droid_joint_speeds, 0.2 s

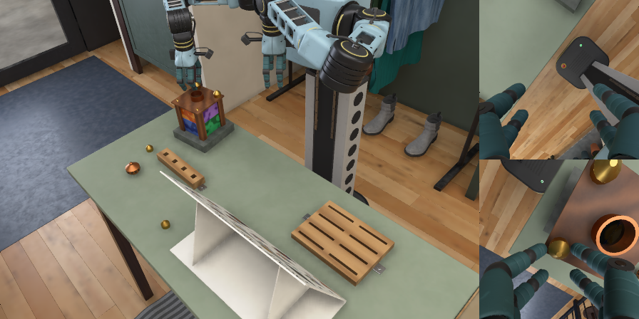R joints 82 67 -78 129 -90 96 -155, 375 -227 165, 1 -1 -100, 80 60 0, 27, tips 19 -22 131, 19 21 131, -19 21 131, -19 -22 131. L joints 99 29 -74 135 -70 99 -33, 252 52 251, 0 0 -100, -78 -63 0, 79, tips 19 48 131, 19 -48 131, -19 -48 131, -19 48 131. Torso joints 723. Base. Camera 988 817 895, -44 -59 -67, -75 66 -10

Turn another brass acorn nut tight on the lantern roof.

[0.07, -0.01, -0.10, 0.00, 0.00, -0.04, -0.09, 0.75, 0.000, 0.000, 0.000, 0.000, 0.000, 0.000, 0.000, 0.000, 0.000, 0.000, 0.000, 0.000, -0.01, 0.00, -0.02, 0.01, -0.02, -0.01, 0.00, 0.29, 0.000, 0.000, 0.000, 0.000, 0.000, 0.000, 0.000, 0.000, 0.000, 0.000, 0.000, 0.000, 0.008, 0.000, 0.000, 0.00]
